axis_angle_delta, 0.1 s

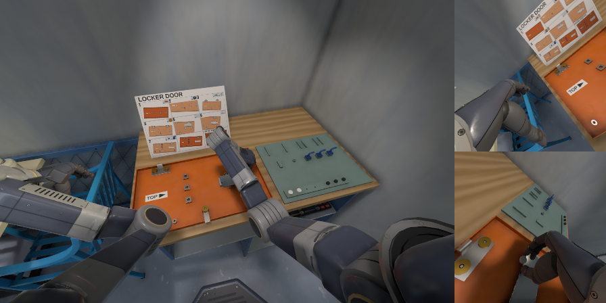R 579 -183 45, 0 0 -100, 7 -100 0, 20, tips 15 29 124, 24 65 125, 6 62 124, -10 43 56, -22 42 51. L 449 351 222, 0 0 -100, -100 0 0, 96, tips 15 12 123, 21 -106 124, 4 -106 125, -13 -107 122, -28 -104 102. Base. Camera 113 -15 667, 67 -13 -73, -19 -98 0

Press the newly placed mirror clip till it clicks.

right position: -0.7 1.2 -0.5; rotation: -0.60 0.79 -0.09 0.1; gripper: 2.3; thumb: 0.0 -0.1 0.0; index: 0.0 0.0 0.0; middle: 0.0 0.3 0.1; ring: 0.0 -0.4 0.5; little: 0.1 -0.3 0.4
left position: 0.0 0.0 0.0
base: 0.0 0.0 0.0
